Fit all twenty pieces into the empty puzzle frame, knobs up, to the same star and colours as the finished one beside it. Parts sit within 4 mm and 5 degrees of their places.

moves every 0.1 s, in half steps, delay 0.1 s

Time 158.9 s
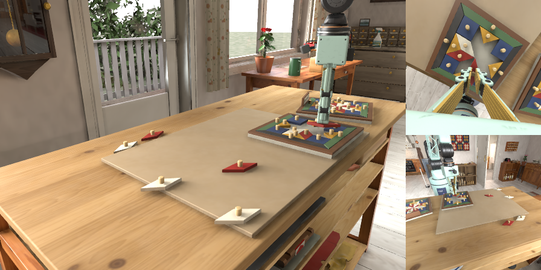C521 R592572487501600500533500594011e633379471

R500516500
R500516500
R500512500
R500510500
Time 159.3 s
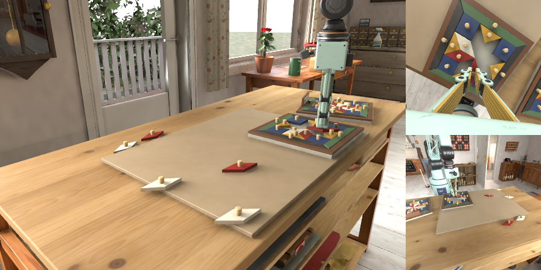C521 R592575487500600500533500594011e630381472

R503506500
R503504500502502501500
R503502500
R501502498500500500500
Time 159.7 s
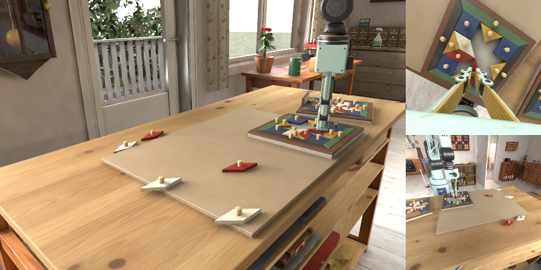C521 R592577487500600500534500594011e629381472

hold
hold
R501502498500500500510
hold
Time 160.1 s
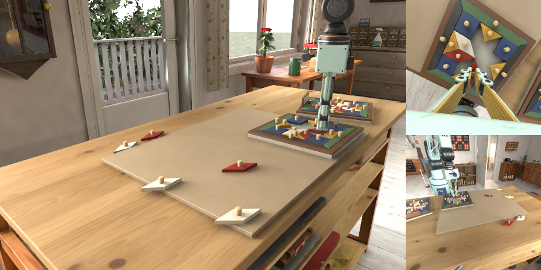C521 R592577487500600500534500594011e629381472

hold
hold
hold
hold
R500486500
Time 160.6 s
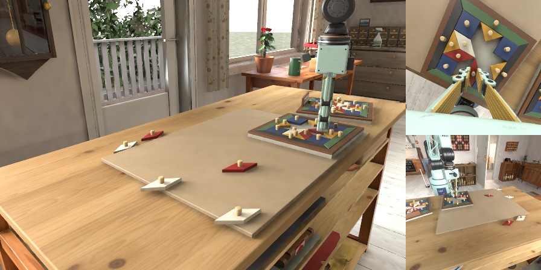C521 R592577486500600500534500594021e629381472

R498470499500500500535
R490454493500498500500
R476450483500492500500
R447462460500484500500
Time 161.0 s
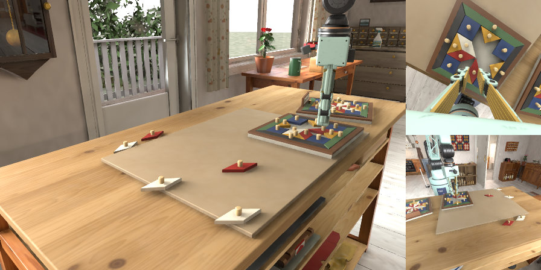C521 R590568485500600500531500595042e636377468

R420480436498476499500
R399496421498472499500
R394500414500470500500
R392500413499470502500
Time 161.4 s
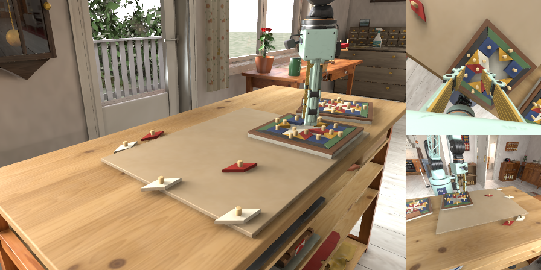C521 R571566470501600501513498599056e629379457

R391502415496470502500
R391502415495468504500
R392504413495468504500
R392502413495468504500
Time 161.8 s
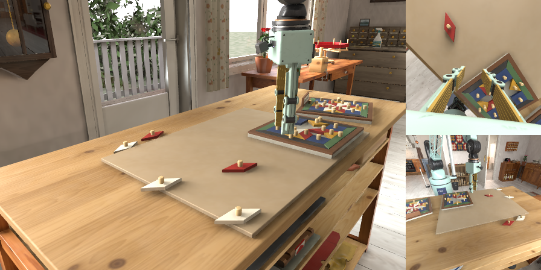C521 R548565452502600501490499600056e617386447

R391504415497470505500
R398504420497472505500
R410508426497474505500
R429518444497480505500
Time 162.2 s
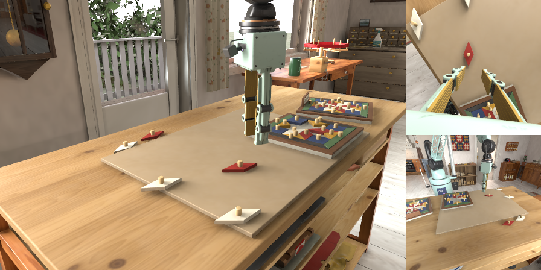C521 R527566435502600501470499595056e605394438

R449528458498486503500
R469528478498492503500
R490524490
R498514499497498505500
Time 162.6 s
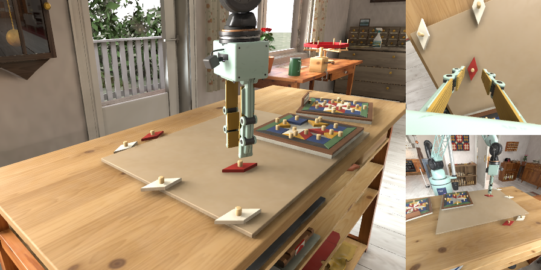C521 R520571430502600501463500593056e599400434

hold
R500502500499500502500
hold
hold
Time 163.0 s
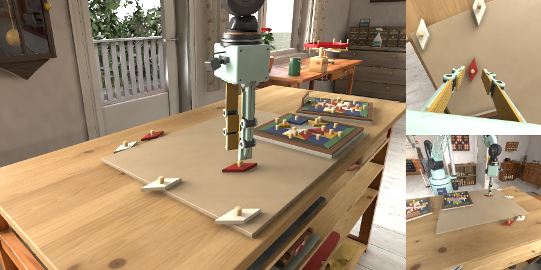C521 R520572430500600500463500593056e599400435

hold
R501510498500500500472
R501520498
R501530498
R501532498
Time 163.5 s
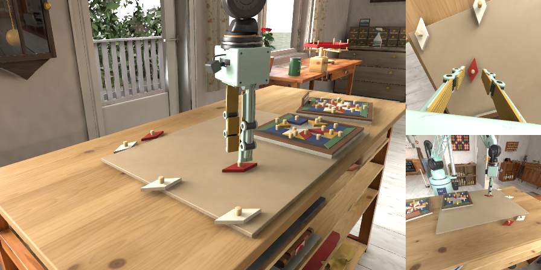C521 R520575429500600500463500593053e597402435

R501528498
R500518500
R500508500
hold
